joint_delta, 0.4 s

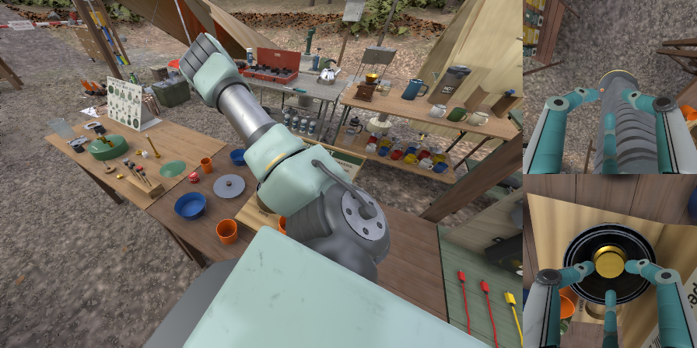R joints 113 19 130 120 82 45 143, 267 -508 120, 1 -1 -100, -32 -95 0, 52, tips 0 -34 146, 30 16 147, -29 19 146. L joints 120 68 -93 124 -114 131 -19, 353 330 383, 0 0 -100, 86 -50 0, 40, tips 0 28 147, 24 -14 147, -24 -14 147. Torso joints 416. Base. Head -59 45. Camera 67 -69 673, 36 -61 -71, -86 -51 0

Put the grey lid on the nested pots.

R509425478450381547548488t500506500i494498500m504496500 L500499499498500500498501t500500500i500499501m500500500 B500500500
